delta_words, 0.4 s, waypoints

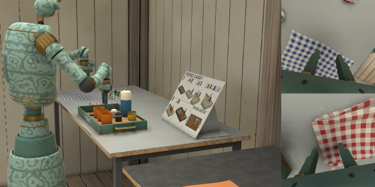R -225 525 2436, 0 100 0, -30 -1 95, 48. L -383 438 2664, 2 100 -3, -80 0 -59, 39. Base. Camera 556, 0 19 98, 100 0 0

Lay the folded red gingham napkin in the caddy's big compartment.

R down 16 tipaway 0 L left 16 up 3 away 38 tipaway 1 cw 13 tipleft 1 B500500500
